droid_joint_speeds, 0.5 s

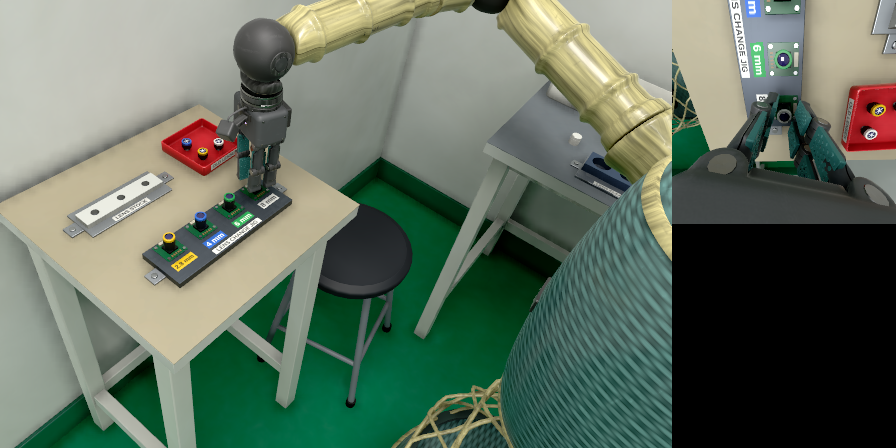R joints 106 22 80 101 104 83 5, 690 74 856, 0 0 -100, 95 -32 0, 24. Torso joints 453. Base. Camera 230 625 1480, 33 -63 -71, -80 -59 15

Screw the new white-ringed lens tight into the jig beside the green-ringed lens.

[-0.10, 0.02, 0.13, 0.00, -0.08, 0.10, -1.94, 0.78, -0.001, 0.000, 0.000, 0.000]
